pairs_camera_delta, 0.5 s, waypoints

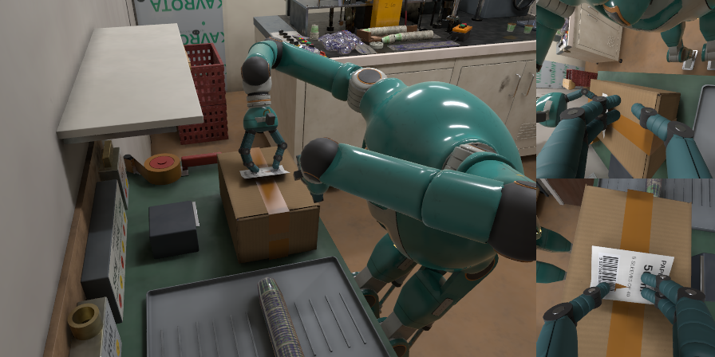R -9 -34 1069, 9 98 16, -91 15 -38, 42, tips 0 -30 145, 12 29 146, -12 29 147. L 93 1 920, 2 14 99, 25 96 -14, 14, tips 0 17 146, 12 -14 146, -12 -15 147. Base. Camera 727, 0 -83 -56

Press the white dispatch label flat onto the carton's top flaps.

R: position x=+0 y=+6 z=+6 rotation rx=+0.3 ry=-0.8 rz=+0.1 grip=+7 thumb thumb_x=+0 thumb_y=-6 thumb_z=+2 index index_x=+0 index_y=+0 index_z=+0 middle middle_x=+0 middle_y=+0 middle_z=+0 | L: position x=-1 y=+0 z=+1 rotation rx=+0.0 ry=+0.0 rz=-0.1 grip=+1 thumb thumb_x=+0 thumb_y=+1 thumb_z=+0 index index_x=+0 index_y=+0 index_z=+0 middle middle_x=+0 middle_y=+0 middle_z=-1 | base forward=+0 left=+0 turn_left=+0.0
